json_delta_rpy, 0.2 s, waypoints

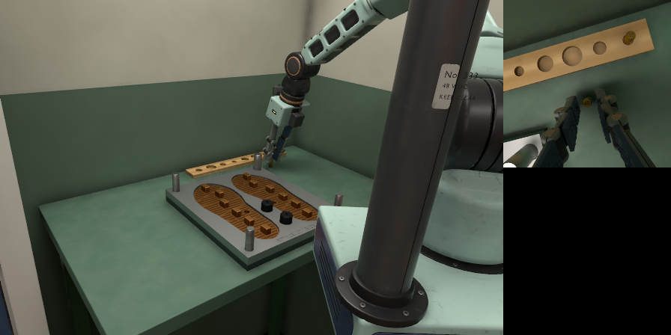R 645 186 891, 24 18 -95, 60 -80 0, 24. Base. Camera -376 280 1284, 92 -3 -39, -1 -100 5

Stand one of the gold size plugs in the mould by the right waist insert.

{"arm": {"position": {"x": 0.0, "y": 1.6, "z": 16.3}, "rotation": {"roll": -0.9, "pitch": 1.6, "yaw": -7.7}}}
